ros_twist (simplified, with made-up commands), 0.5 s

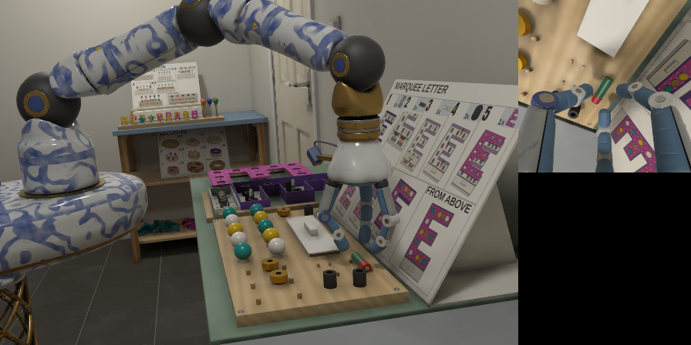R 363 -510 40, -1 1 -100, 91 -41 -1, 36, tips 0 -26 147, 23 13 147, -23 13 147. Base. Camera -128 -1035 304, 51 83 -21, 84 -54 -7

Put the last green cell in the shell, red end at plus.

twist: {linear: {x: -0.001, y: -0.008, z: -0.002}, angular: {x: 0.00, y: 0.00, z: 0.00}}
gripper: {position: 0.036}
thumb: {thumb_x: 0.000, thumb_y: 0.000, thumb_z: 0.000}
index: {index_x: 0.000, index_y: 0.000, index_z: 0.000}
middle: {middle_x: 0.000, middle_y: 0.000, middle_z: 0.000}
cmd_vel: {linear: {x: 0.000, y: 0.000}, angular: {z: 0.000}}
